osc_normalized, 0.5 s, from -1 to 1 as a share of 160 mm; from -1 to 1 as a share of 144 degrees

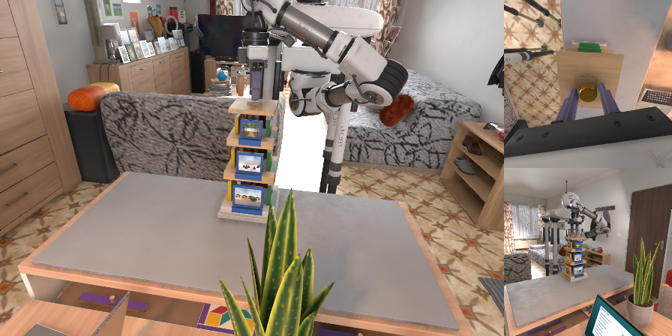R 508 -151 375, -1 0 -100, 96 27 -1, 37. Base. Camera 1321 -32 568, -88 -13 -46, -16 99 3

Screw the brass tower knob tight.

[0.006, 0.005, 0.001, 0.004, -0.002, 0.435, 0.32, 0.000, 0.000, 0.000]
